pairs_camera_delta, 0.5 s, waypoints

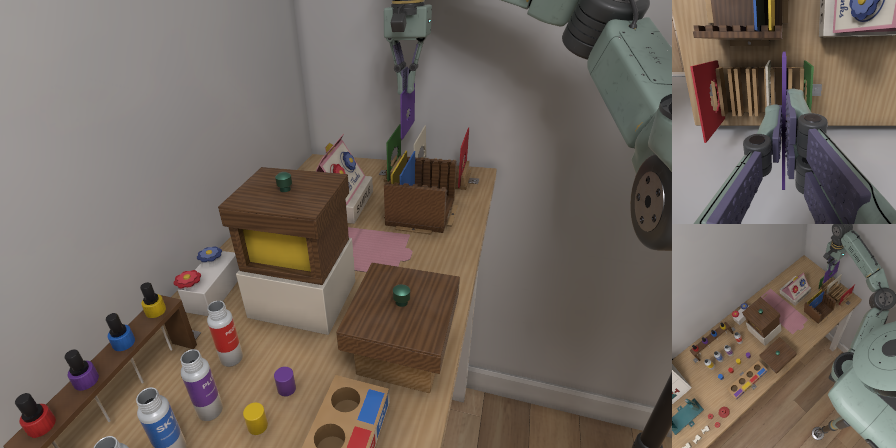R 147 -291 946, 6 87 48, -93 -13 35, 2. Base. Camera 497, -9 -84 -53

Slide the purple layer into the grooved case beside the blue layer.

position x=-2 y=+71 z=-114 rotation rx=-0.1 ry=+0.1 rz=-0.1 grip=-2 | base forward=+0 left=+0 turn_left=+0.0
